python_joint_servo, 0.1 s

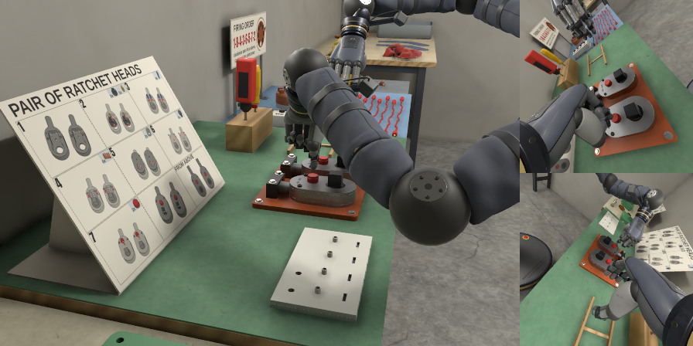R joints 113 58 -113 98 133 -64 -60, 498 -220 154, 0 0 -100, 4 100 0, 68, tips 15 5 124, 21 88 126, 4 88 125, -12 88 122, -27 91 109. L joints 59 28 -49 94 80 -81 -28, 535 57 80, 0 0 -100, -17 98 0, 0, tips 21 -44 80, 18 -46 124, 6 -43 75, -10 -40 67, -22 -39 60. Torso joints 681. Base. Camera 366 967 422, 27 -89 -37, -96 -29 0
right.servo_j([1.975, 1.010, -1.971, 1.703, 2.318, -1.115, -1.040])
right.gripper.move(0.068)
right.move_thumb(0.015, 0.005, 0.124)
right.move_index(0.021, 0.088, 0.126)
right.move_middle(0.004, 0.088, 0.125)
right.move_ring(-0.012, 0.088, 0.122)
right.move_little(-0.027, 0.091, 0.109)
left.servo_j([1.023, 0.495, -0.852, 1.642, 1.392, -1.422, -0.490])
left.gripper.move(0.000)
left.move_thumb(0.021, -0.044, 0.080)
left.move_index(0.018, -0.046, 0.124)
left.move_middle(0.006, -0.043, 0.075)
left.move_ring(-0.010, -0.040, 0.067)
left.move_little(-0.022, -0.039, 0.060)
torso.move(0.681)
base.move(0.000, 0.000, 0.000)

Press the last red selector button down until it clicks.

right.move_index(0.021, 0.089, 0.125)
right.move_little(-0.028, 0.091, 0.109)
left.servo_j([1.024, 0.498, -0.852, 1.643, 1.395, -1.426, -0.491])
left.move_index(0.018, -0.048, 0.125)
